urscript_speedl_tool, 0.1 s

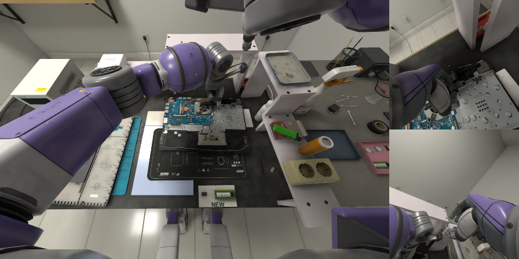R 124 163 317, 16 91 38, 34 -42 84, 24, tips 15 28 124, 24 67 125, 6 66 125, -10 40 66. L 101 468 355, 12 85 -52, 7 -53 -85, 0, tips 19 -39 106, 19 -56 107, 6 -45 62, -10 -44 55. Base. Head 0 63. Camera 500, 0 89 46, 100 0 0

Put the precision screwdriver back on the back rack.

speedl(in_tool([0.000, 0.000, 0.000, 0.00, 0.00, 0.00]), a=5) # right
rq_move(192) # right
set_thumb([0.000, 0.000, 0.000]) # right
set_index([0.000, 0.000, 0.000]) # right
set_middle([0.000, 0.000, 0.000]) # right
set_ring([0.000, 0.000, 0.000]) # right
speedl(in_tool([0.000, 0.003, -0.007, 0.00, 0.00, 0.00]), a=5) # left
rq_move(254) # left
set_thumb([0.000, 0.000, 0.000]) # left
set_index([0.000, 0.000, 0.000]) # left
set_middle([0.000, 0.000, 0.000]) # left
set_ring([0.000, 0.000, 0.000]) # left
set_base([0.000, 0.000, 0.00])
set_head([0.00, 0.00])
